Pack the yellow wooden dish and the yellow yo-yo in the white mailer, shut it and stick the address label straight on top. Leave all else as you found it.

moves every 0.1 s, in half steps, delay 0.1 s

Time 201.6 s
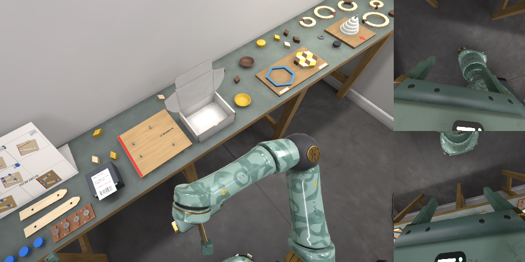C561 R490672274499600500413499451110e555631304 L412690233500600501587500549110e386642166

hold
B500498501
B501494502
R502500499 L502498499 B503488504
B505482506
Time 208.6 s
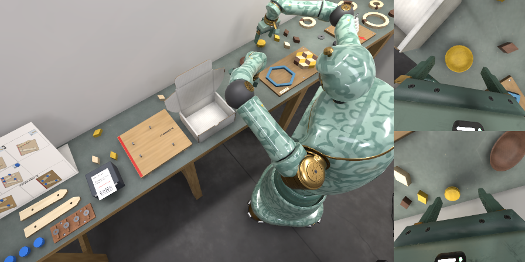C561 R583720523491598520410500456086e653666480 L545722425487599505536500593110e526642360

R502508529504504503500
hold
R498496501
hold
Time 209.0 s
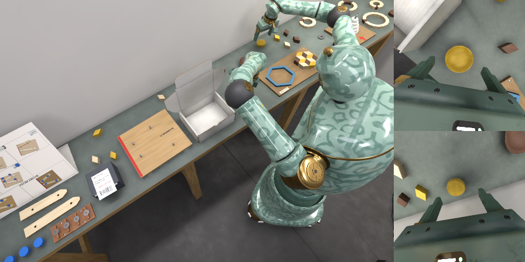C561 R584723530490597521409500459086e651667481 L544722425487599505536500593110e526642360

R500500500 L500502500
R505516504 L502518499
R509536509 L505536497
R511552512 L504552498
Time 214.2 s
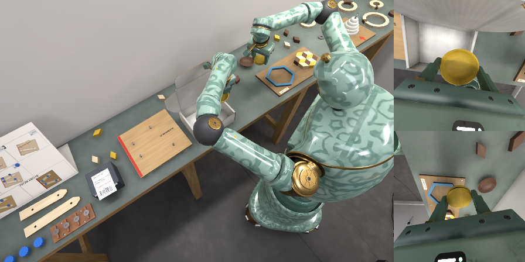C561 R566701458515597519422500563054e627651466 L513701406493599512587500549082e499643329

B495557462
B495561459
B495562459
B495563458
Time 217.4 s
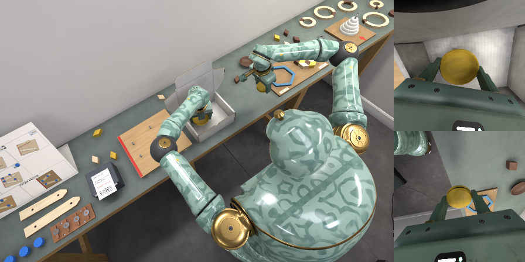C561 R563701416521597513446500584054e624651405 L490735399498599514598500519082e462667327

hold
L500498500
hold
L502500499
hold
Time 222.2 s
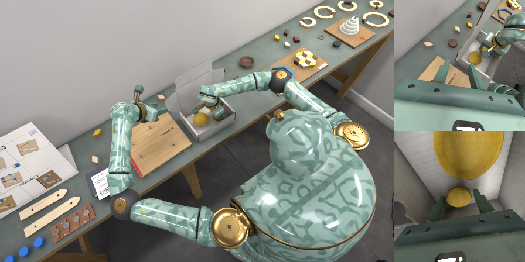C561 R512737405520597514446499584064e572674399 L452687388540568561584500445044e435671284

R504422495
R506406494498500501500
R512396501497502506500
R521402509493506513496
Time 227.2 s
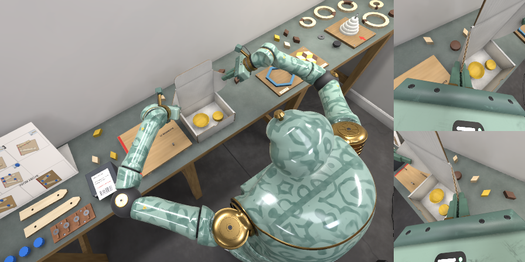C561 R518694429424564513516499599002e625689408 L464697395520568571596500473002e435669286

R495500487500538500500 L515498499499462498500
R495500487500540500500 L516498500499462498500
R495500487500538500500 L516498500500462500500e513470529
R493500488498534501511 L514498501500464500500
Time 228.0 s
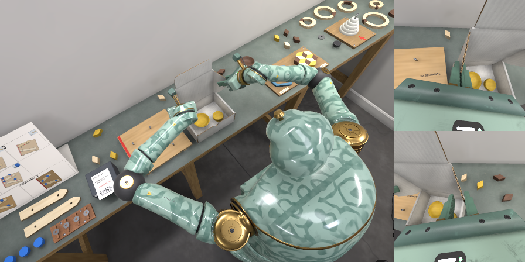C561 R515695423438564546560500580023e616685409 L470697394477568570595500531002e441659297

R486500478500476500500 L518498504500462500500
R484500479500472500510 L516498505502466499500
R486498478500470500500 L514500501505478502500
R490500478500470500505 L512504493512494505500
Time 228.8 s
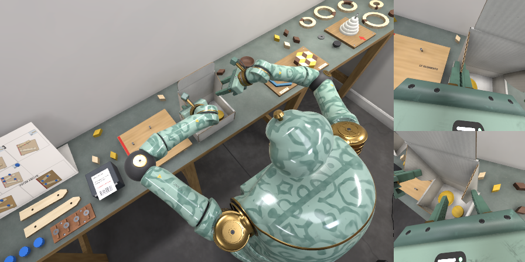C561 R513696413426564522529500596055e620689408 L475699393452556567581499558002e448654308

R520522462499478503500 L517524477531500520500e506528520
R520524466499478503505 L517528477531500520500e509540525
R521526468500478504500 L516530480532500521500e503566523
R520526469500478504503 L515530481532502521500e500592516
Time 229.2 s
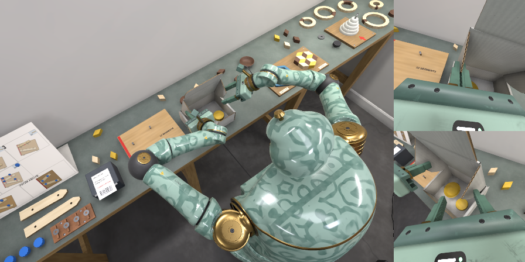C561 R518701406422562510513500599064e628693406 L478703389446533577581497558002e449661312

R517526473501480502500 L514530483528502519500e499600507
R515524478501480502500 L510528485525500516500e500592500
R511514487499484503500 L506518490515500510500e502558499
R509502495498488501500 L504508495505500504500
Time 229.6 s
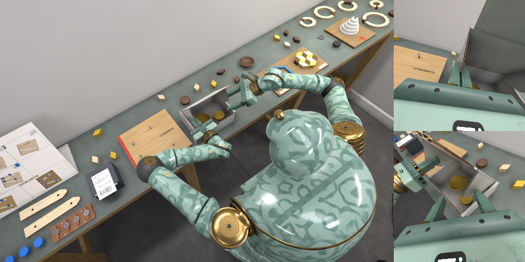C561 R522706401420560499499499600067e634697403 L480708386443508582582496557002e449679314

R519484501501490497500
R537466505501490493500
R549446515501486486500 L500500496499504503500
R548432526505480479500 L498502496498506505500e492496489
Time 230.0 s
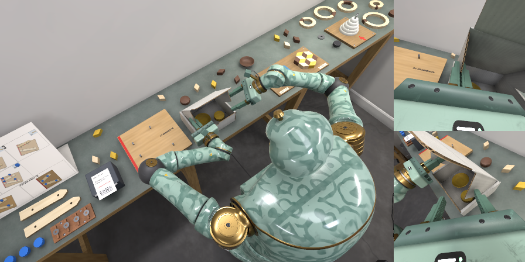C561 R526704401422562493491500600067e638695403 L480709386443505582582496557002e449682314

R530428534506476474500 L495502496497508506500
R507430539507476471500 L495502496496508505500e490496485
R493434538508476468500 L496500497
R484438534508476468500
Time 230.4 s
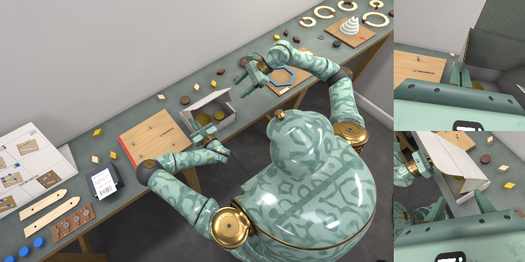C561 R533690408435574485476499597067e633681407 L480709385448505585585501552002e447680311

R470442521511478469500
R454452504513478470500
R433464481514480472500
R418474465513482473500
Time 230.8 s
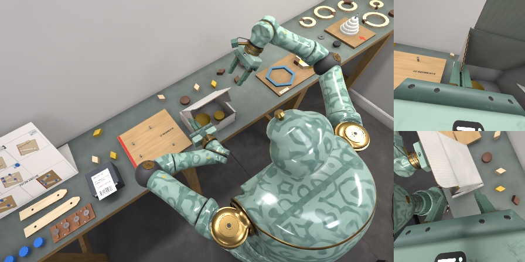C561 R528679412453586481462500592067e614663409 L480709385448505585585502552002e447680311

R410486455514482475500
R415500455514484479500
R439530462509490486500
R467560472503494494505
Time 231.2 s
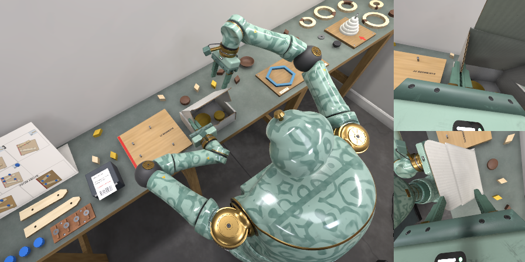C561 R512675405473595484449500586067e589650402 L480709385448505585585501552002e447680311

R491576482502498499500
R500576487501500502492
R502572492
R502568499504502503490
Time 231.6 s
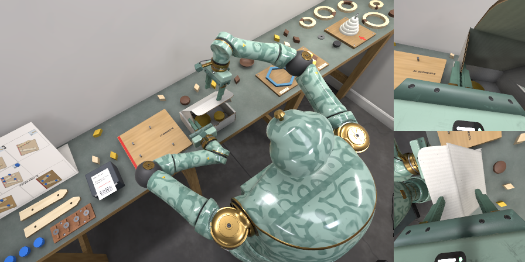C561 R506687399479597485446501584064e586656403 L479710385448505585585501552002e447680311

R499548503511502508500
R498530505522500515489
R498516508528500519500e525526512
R496514509528500519490e526524511
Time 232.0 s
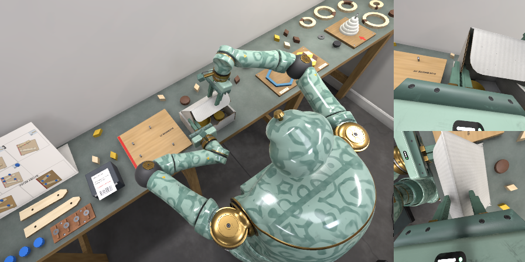C561 R505697399474596493446492584043e590663405 L479710385448505585585502552002e447680311

R494512510529500521500
R494512510529500521490
R495508512528500519488
R496508509525500516500 L500496500500500500500
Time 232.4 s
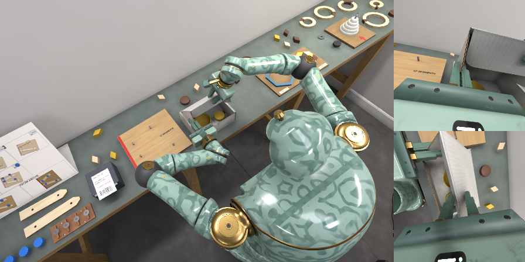C561 R504698401461591513449467579025e595666407 L480710385448505585585501552002e447680311

R498506505515500510500
R499506503
L502498499
hold
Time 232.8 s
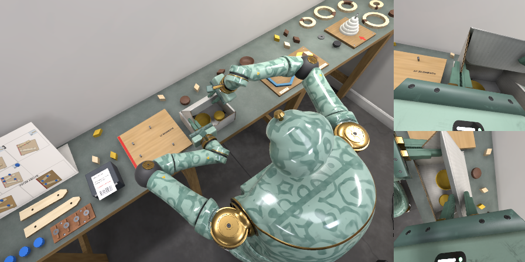C561 R503698402454585524452453574023e597667408 L479710385448506585585502552002e447680311

hold
hold
L504498498502500499514
Le497514495
L503500494
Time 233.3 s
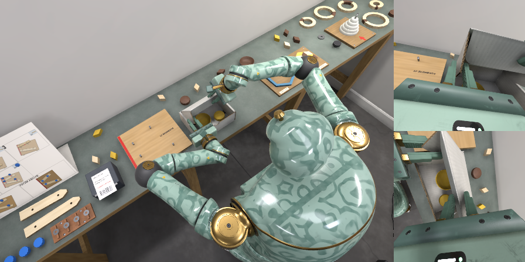C561 R503698402454586524452453574023e597667408 L480709385448506585585501552016e447680311

L505500488e496524488
L515498474e495542482
L521498459498500501500e494556476
L509502454490500494500e486544465
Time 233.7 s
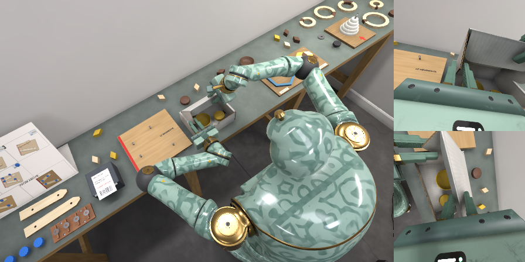C561 R503698402454586524452453574023e597667408 L482709381448506585585501552016e446686308

L487504459479500486503e477520453
L470506473472500481500e469480451
L460506485469500480503e468452453
R501500502500502500500 L458498498469504480500e471432454
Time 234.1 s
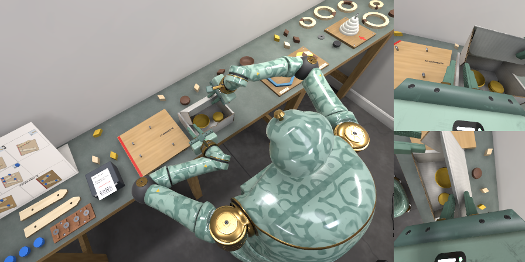C561 R503699402454586523452454574022e597667408 L479710374450524583586501551021e442690300

L464488508468510483503e472426452
R504506495503500501500 L469478519469516485500e476428451
R509512491506498503506 L472470524470520487503e486436457
R514524483507498505500 L475468525473520487500e488446461
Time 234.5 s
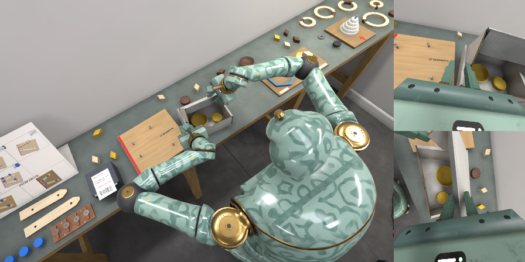C561 R503698402453585525453452574023e597667408 L473709376459546579589502545024e437676290

R515528478510500506511 L477472521473522487500
R519536476510500506500 L478474519474526489500
R519540476513500507516 L480476513477530492505
R515540478514500509500 L483482507481532494500
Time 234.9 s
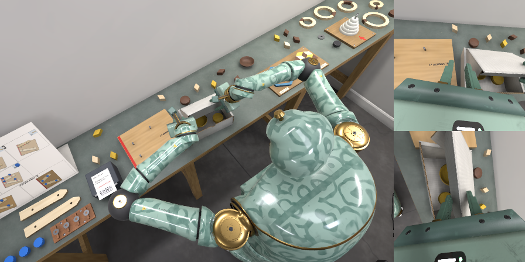C561 R506705398449580531455444569039e600670409 L467702381479565573596501527032e435667284

R512538480511500508500 L488488502485534497500
R510532485510500506500 L491492496490538498500
R509526488507500505503 L494494492495538498500
R507516492497500499500 L495498491496530500500
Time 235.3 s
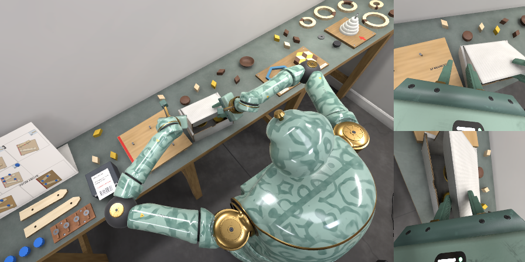C561 R508712394444574538458435564043e602674409 L465700381498572569600500502032e434665278

R505510493486500491500 L498498492498524501503
R506504494483500489500 L499498494498520501500
R503504494482500487500 L498500492498520501500
R503504494479500486500 L499500494498518501500
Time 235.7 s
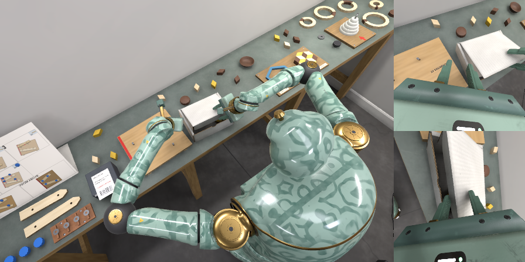C561 R509714393448579532455443569043e602675409 L464699379510573567599500485035e433667275

R503504494479500486504 L499498494498518501500
R504504495479500486500 L498498492498518501500
R504504495478500485503 L496500493498520501503
R504504495476500485500 L496500493498520501500
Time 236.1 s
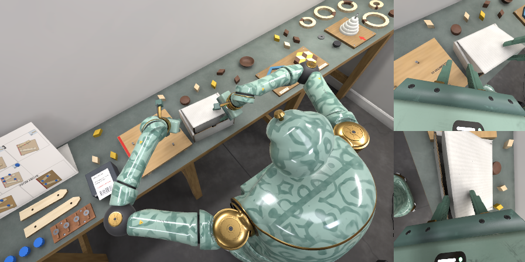C561 R510714392456588520450458576050e601675409 L464699378518574565596501472037e433668273

R503504494476500485500 L499498494497518499500
R503506494476500485500 L499498494497518499500
R503506494478500485506 L498498492498520501500
R503508494478500485500 L497498490498526501500
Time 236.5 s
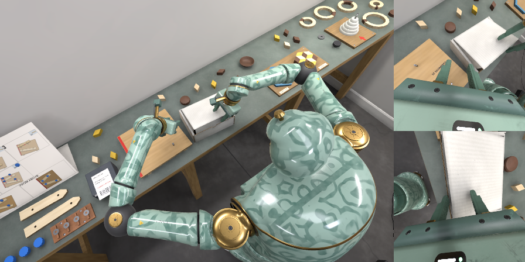C561 R511715391466594504447477582057e599675408 L463699377527575560591501459038e433669273

R505512493475500484503 L496498488497530499503
R505516493473500483500 L496498488497528499500
R504518495473500483500 L498498492498520501500
R503518496475500484500 L500498496500512500500
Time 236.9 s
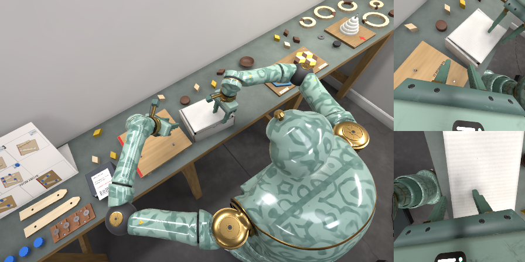C561 R512718390477597487445498584060e595676408 L462699375538576553581500442041e433671274

R501516497478500485500 L501498497500504500500
R502512499486500491500
R502502499496500497495
R503490501506500503500
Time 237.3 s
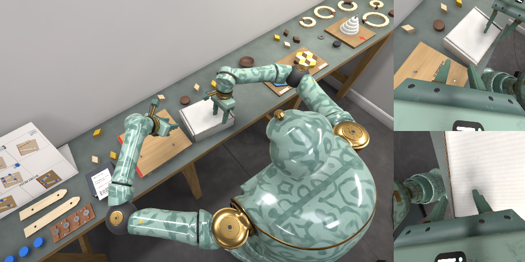C561 R512720389485596475446513583060e592677407 L462699374539576552579500439041e433671275

R504474507513500507492
R510452519513502511500
R520438533510506515494e539480509
R531436554504510516500
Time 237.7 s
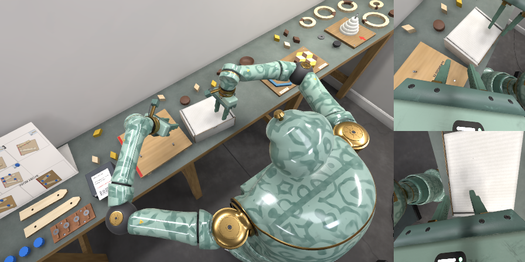C561 R513713392479596482446504584041e595674408 L462699374539576552580500439041e433671275

R543444568497514515500
R554456575492518518500
R559472577491520521500
R564484577491520521500
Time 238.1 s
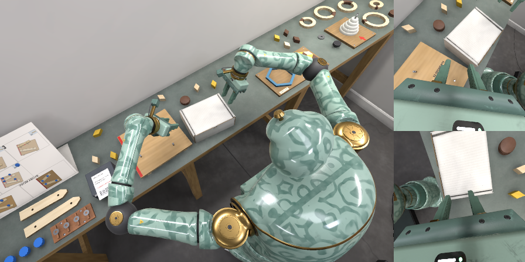C561 R521703404467593483454500589041e608672410 L462699374539576552580500439041e433671275

R561488572493520520500
R549492558492516515500
R535494540495512512500
R519496522
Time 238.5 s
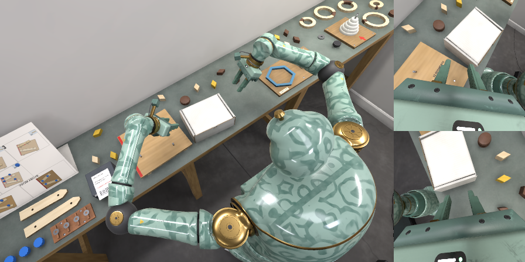C561 R534701420451586483467500594041e625677409 L462699374539576552580500439041e433671275

hold
hold
hold
hold
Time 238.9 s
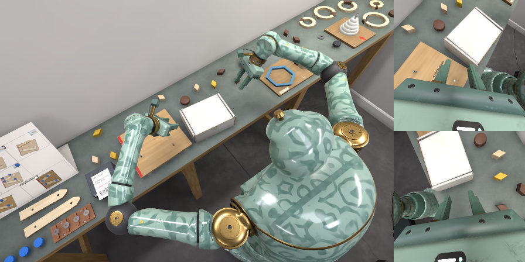C561 R535700422450585484469500595041e628677408 L462699374539576552580500439041e433671275

B500501500
B500509500
B500523500
B500536500
B500542500
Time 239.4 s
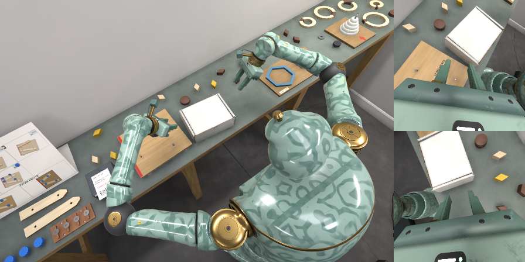C561 R534700421449585484469500595041e624677406 L461698374539576551580500439041e430671273

B501539500
B501527500
B500513500
hold
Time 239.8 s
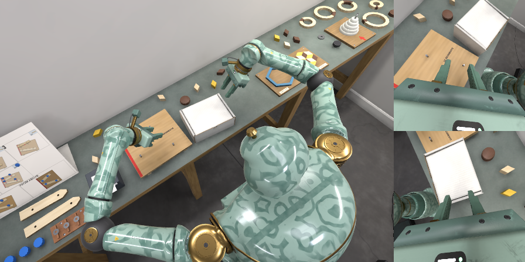C561 R519700412450585484469499595041e611677398 L446699364539576552580500439041e417671264

hold
hold
hold
R499500498
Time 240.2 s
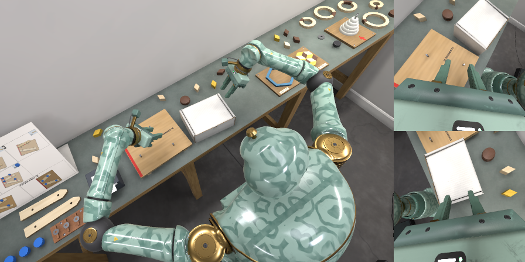C561 R519700411450585484469500595041e611677398 L446699364539576552580500439041e416671264

hold
hold
hold
L498500496501500502500
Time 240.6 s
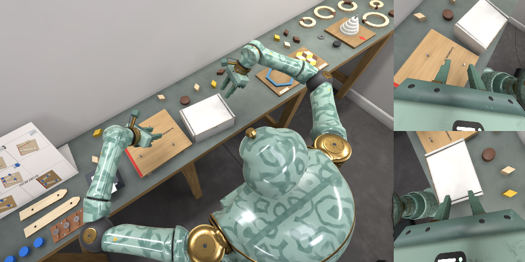C561 R518700411450585484469500595041e611677398 L445699364539576552580500439041e416671264

L490502481502500508500
L476504460504500516497
L462508438504502525500
L454510423506502533500
